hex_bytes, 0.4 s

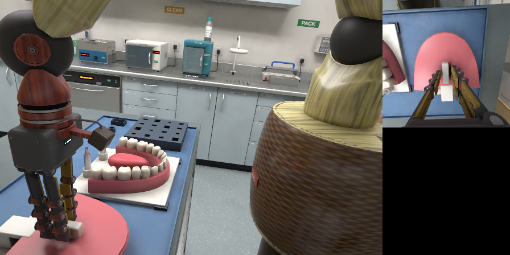R -187 317 316, 0 100 0, -11 0 -99, 28. Base. Camera 404, 4 38 92, 100 -10 0

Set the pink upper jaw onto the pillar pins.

8087F9865809806800FF1800800800
